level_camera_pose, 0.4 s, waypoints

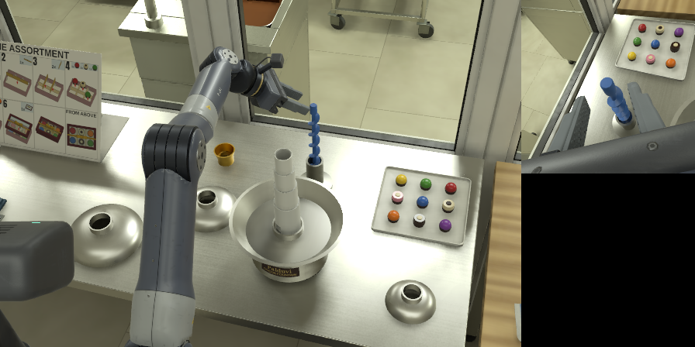R 16 1002 1175, 74 65 20, 27 0 -96, 44. Base. Camera 1298, -5 72 69, 100 7 0
R504750544574565520527500404044 B500500500

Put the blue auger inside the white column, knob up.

R512757546574565520527500404028
